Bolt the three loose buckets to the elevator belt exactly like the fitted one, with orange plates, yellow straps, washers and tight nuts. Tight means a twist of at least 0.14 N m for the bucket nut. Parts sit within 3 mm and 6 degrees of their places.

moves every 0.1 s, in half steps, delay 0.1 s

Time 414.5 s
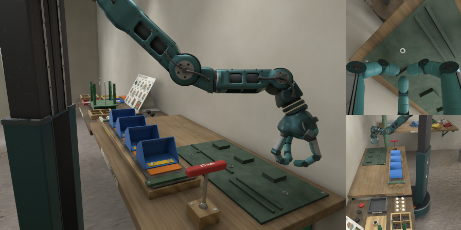C515 R587577397500600500427500569015t500484636i514508636m486508637e509515418

R500544500e502538500
R500538500e502538500
R500538500e502538500
R500538500e502538500
R500530500e500540500
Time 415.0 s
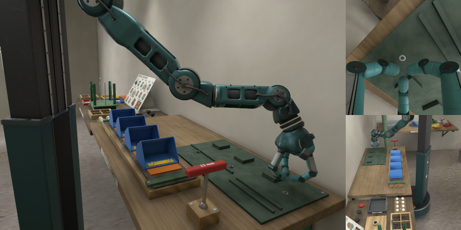C515 R587588397500600500427500569015t500484636i514508636m486508637e509523418

R500516500e500532502
Re500516500
hold
hold
hold
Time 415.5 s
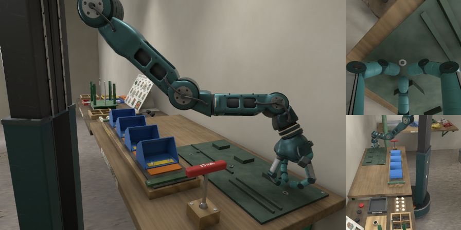C515 R587592397500600500427500569015t500484636i514508636m486508637e508530418

R502510498
R502520498498500502500
R502528498
R502532500
R502526500
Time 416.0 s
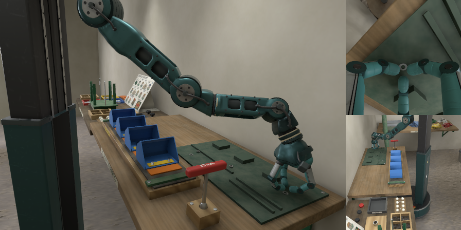C515 R587598397500600499427500569015t500484636i514508636m486508637e510527418

R500516500
hold
hold
hold
Rt500505500i496498500m504498500
hold
